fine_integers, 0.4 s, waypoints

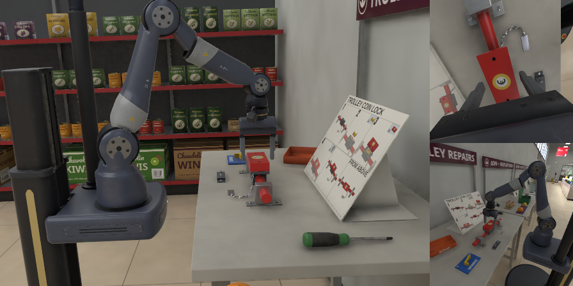R 467 104 101, 0 1 -100, -100 2 0, 78. Base. Camera 317 -1100 432, 1 97 -23, 100 -2 -4
46671,10375,10116,-22018,22357,57,7848,0,0,0

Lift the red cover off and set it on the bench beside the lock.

46636,10343,9257,-22012,22351,46,7848,-5,14,2
